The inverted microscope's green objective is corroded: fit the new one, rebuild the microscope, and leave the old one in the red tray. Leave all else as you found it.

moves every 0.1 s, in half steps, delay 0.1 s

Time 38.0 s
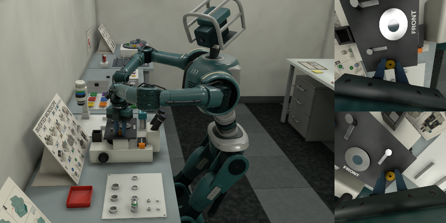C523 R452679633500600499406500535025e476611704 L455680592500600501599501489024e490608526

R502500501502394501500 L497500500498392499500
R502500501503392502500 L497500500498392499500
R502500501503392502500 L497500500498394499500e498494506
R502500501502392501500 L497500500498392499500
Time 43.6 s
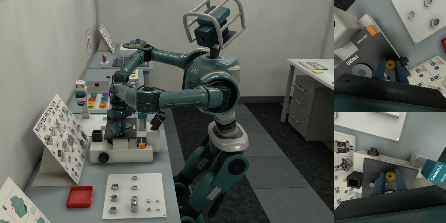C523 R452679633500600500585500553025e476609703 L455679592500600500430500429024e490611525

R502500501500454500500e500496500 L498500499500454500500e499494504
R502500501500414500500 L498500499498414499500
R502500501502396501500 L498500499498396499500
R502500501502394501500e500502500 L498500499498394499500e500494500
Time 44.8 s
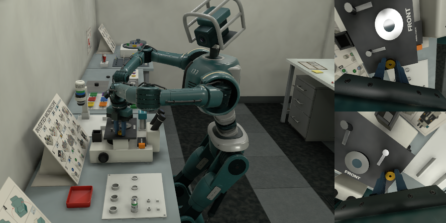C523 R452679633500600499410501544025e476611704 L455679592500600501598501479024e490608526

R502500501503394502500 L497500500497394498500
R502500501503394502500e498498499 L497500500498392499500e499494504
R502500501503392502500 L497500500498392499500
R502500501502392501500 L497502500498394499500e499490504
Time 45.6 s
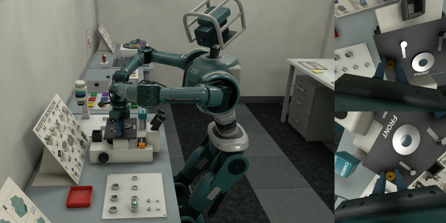C523 R452679633500600500459500409025e476612704 L455679592500600501518499598024e490606526

R502502501502394501500e502500501 L497502500498392499500e499492504
R502502501502392501500 L497502500497392500500
R502502501502394501500 L497502500497394500500
R502502501503392500500 L497502500498392499500e499492504
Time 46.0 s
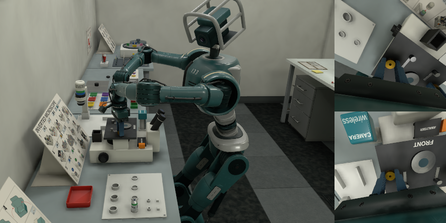C523 R452679633500600500537500407025e476613704 L455679592500600500442500582024e490604527

R502502501503392500500 L497502500498392499500
R502502501502402501500e500500500 L497502500497402500500
R502502501502440501500 L498502499497438500500
R502502501501478498500 L498502499500476500500
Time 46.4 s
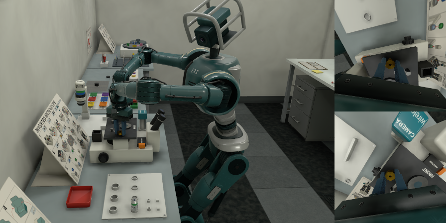C523 R452678633500600499586500449025e476613704 L455679592500600500404500529024e490603528

hold
hold
R502502501500500500510 L498502499500500500510
R502500501500500500508 L498500499500500500509
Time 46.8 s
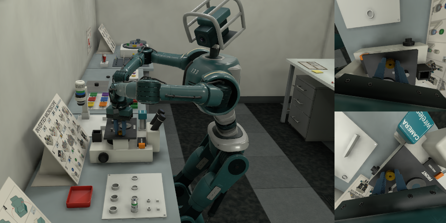C523 R452678633500600499587500451025e476613704 L455679592500600500404500527029e490603527

hold
hold
R497500500500508500500 L499500502500506500500
R498500499500544500500 L499500502500544500500
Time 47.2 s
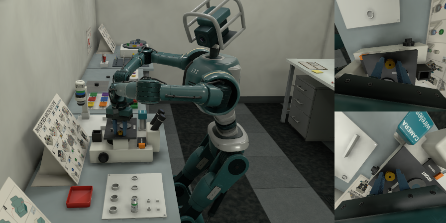C523 R452679633500600500586500449033e476613704 L454679592500600500404500528033e490603527

R500500500500584500500e500494497 L500500500500584500500e500502500
R500500500498602499500 L501500498502602501500
R500500500498606499500 L500500500502606501500
R500500500498606499500e497496498 L500500500500606500500e499506502
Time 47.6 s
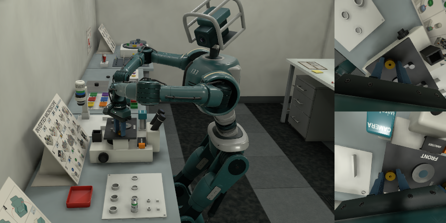C523 R452679633500600500532500405033e476613704 L454679592500600501446500584033e490605527

R500500500498606499500 L500500500500606500500
R500498500498604499500 L500500500502606501500
R500500500500606500500e500496497 L500502500502606501500e501508496
R500500500500606500500 L500500500500606500500
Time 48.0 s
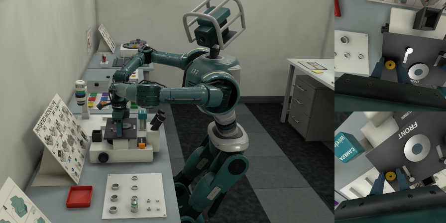C523 R452679633500600500446500416033e476612704 L454679592500600500532500595033e490606526

R500500500498606499500 L500500500500606500500e499502502
R500500500498606499500 L500500500500606500500
R500500500498606499500e500490497 L500500500502606501500
R500500500498604499500 L500500500502604501500
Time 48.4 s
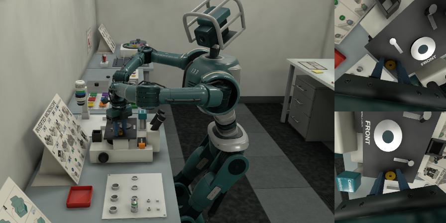C523 R452679633500600500404500471033e476611704 L454679592500600500586500551033e490607526

R500500500498604499500 L500500500500604500500e500502500
R500500500498606499500 L500500500500606500500
R500500500498604499500e500496500 L500500500502604501500e500502500
R500500500498606499500 L501500498502606501500
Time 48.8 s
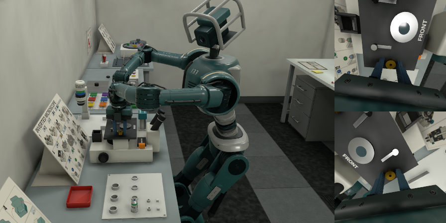C523 R452678633500600500412500548033e476610704 L454679592500600500597500474033e490608526

R500500500500606500500 L501500498500606500500
R500500500500606500500e500494497 L500502500500606500500e499502502
R500500500498604499500 L499500502502604501500
R500500500498606499500 L500498500502606501500
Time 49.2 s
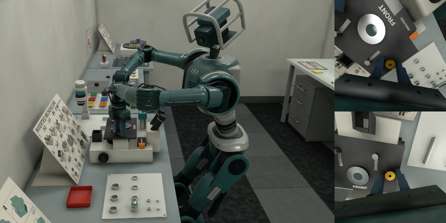C523 R452678633500600500474500596033e476610703 L454679592500600500549500413033e490609526

R500500500498606499500e500494500 L500500500500606500500e500502500
R501500498498606499500 L500502500500606500500
R500500500498606499500 L500500500502606501500
R500500500498604499500e501492498 L500500500502604501500e501502496
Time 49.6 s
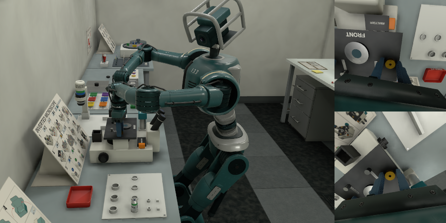C523 R452679633500600500552500586033e476609703 L454679592500600500471500404033e490611525

R500500500500598500500 L500500500500598500500
R500500500500562500500 L500500500500562500500
L500500500
R500500500 L500500500500502500500
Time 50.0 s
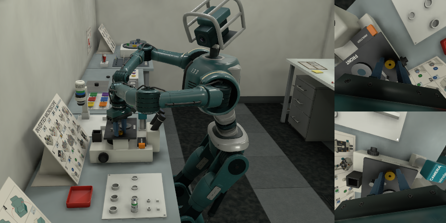C523 R452679633500600500585500553033e476608703 L454679592500600500431500428033e490611525

R500500500500500500483 L500500500500500500482
R500500500 L500500500
hold
hold
